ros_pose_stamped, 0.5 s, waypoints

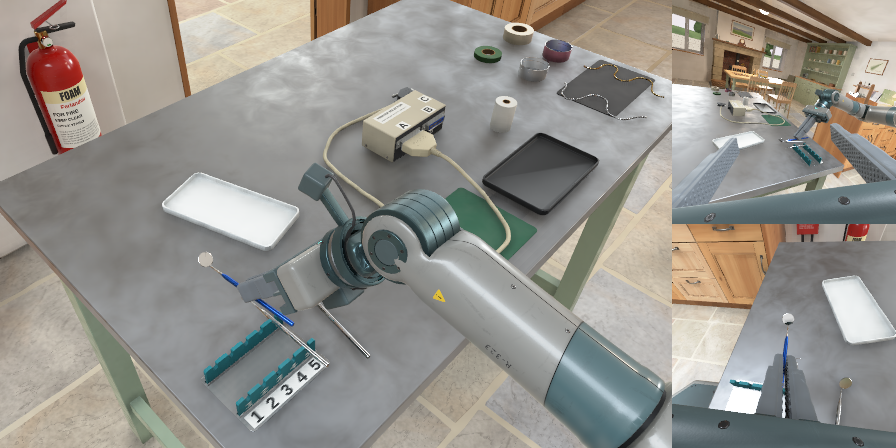R 478 -298 88, 39 61 -69, 71 -68 -20, 4. L 504 117 269, 16 -98 -12, -91 -19 37, 128. Camera 17 -349 634, 72 -7 -69, -9 -100 2
right_pose: {position: {x: 0.4783, y: -0.2976, z: 0.0878}, orientation: {x: -0.861, y: -0.326, z: -0.313, w: 0.235}}
right_gripper: {position: 0.0045}
left_pose: {position: {x: 0.5041, y: 0.1166, z: 0.2691}, orientation: {x: 0.651, y: -0.367, z: 0.417, w: 0.518}}
left_gripper: {position: 0.1280}

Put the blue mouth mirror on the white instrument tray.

right_pose: {position: {x: 0.6673, y: -0.2701, z: 0.0747}, orientation: {x: -0.825, y: -0.415, z: -0.328, w: 0.199}}
right_gripper: {position: 0.0000}
left_pose: {position: {x: 0.5045, y: 0.1169, z: 0.2690}, orientation: {x: 0.650, y: -0.367, z: 0.418, w: 0.518}}
